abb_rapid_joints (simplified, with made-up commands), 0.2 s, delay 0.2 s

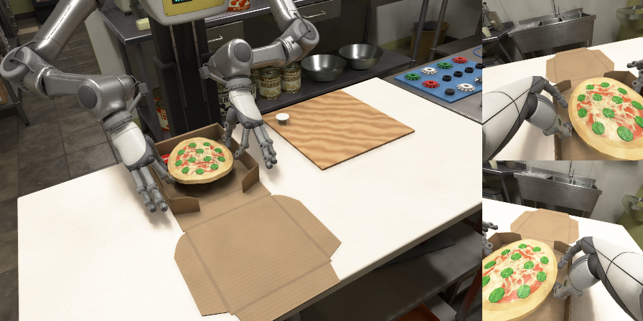R joints 20 56 -31 110 44 -57 64, 632 -325 53, -1 40 -91, 98 -19 -10, 76, tips 15 28 134, 25 75 135, 5 165 111, -19 156 105. L joints 48 10 -62 91 16 -79 98, 631 -143 53, -2 -40 -92, -98 -18 10, 76, tips 15 -28 134, 25 -74 135, 5 -165 110, -19 -156 105. Torso joints 800. Base. Camera 1325 -444 579, -73 34 -60, 47 88 -8
T_ROB_R: MoveAbsJ [20.4,56.4,-31.4,109.8,44.1,-57.5,63.5], v10, fine, tool0;
T_ROB_R: g_MoveTo 76.1;
T_ROB_R: Set_thumb [14.8,27.8,133.9];
T_ROB_R: Set_index [24.6,74.8,135.4];
T_ROB_R: Set_middle [4.6,165.5,110.6];
T_ROB_R: Set_ring [-19.0,156.2,105.2];
T_ROB_L: MoveAbsJ [48.0,9.8,-62.2,91.1,15.6,-78.5,97.7], v10, fine, tool0;
T_ROB_L: g_MoveTo 76.1;
T_ROB_L: Set_thumb [14.8,-27.6,134.1];
T_ROB_L: Set_index [24.8,-74.4,135.3];
T_ROB_L: Set_middle [4.9,-165.3,110.0];
T_ROB_L: Set_ring [-19.1,-156.2,105.3];
Set_torso [800.3];
Set_base [0.0,0.0,0.0];

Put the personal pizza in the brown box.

T_ROB_R: MoveAbsJ [21.0,53.3,-35.6,108.7,33.5,-61.2,64.9], v100, fine, tool0;
T_ROB_R: g_MoveTo 76.6;
T_ROB_R: Set_thumb [15.2,26.7,134.4];
T_ROB_R: Set_index [24.5,73.8,135.2];
T_ROB_R: Set_middle [4.6,164.8,111.1];
T_ROB_R: Set_ring [-18.8,156.2,105.1];
T_ROB_L: MoveAbsJ [50.1,6.6,-66.0,84.7,14.8,-81.6,96.6], v150, fine, tool0;
T_ROB_L: g_MoveTo 76.2;
T_ROB_L: Set_thumb [15.0,-27.4,134.4];
T_ROB_L: Set_ring [-19.3,-156.1,105.4];
Set_base [0.0,0.1,0.0];
